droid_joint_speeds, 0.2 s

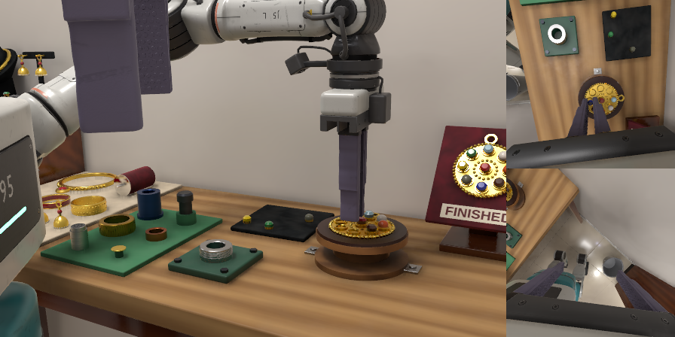R joints 161 37 -112 88 -35 115 -127, 309 -208 303, 0 0 -100, 0 -100 0, 128. L joints 127 31 -119 77 -58 90 8, 521 216 86, 0 0 -100, 49 87 0, 12. Torso joints 212. Base. Camera 357 -511 331, 4 97 -24, 100 -5 -3

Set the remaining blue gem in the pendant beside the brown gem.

[0.00, 0.00, 0.00, 0.00, 0.00, 0.00, 0.00, 0.00, -0.03, -0.02, -0.01, 0.01, -0.01, -0.05, 0.09, 1.00, 0.000, 0.000, 0.000, 0.00]
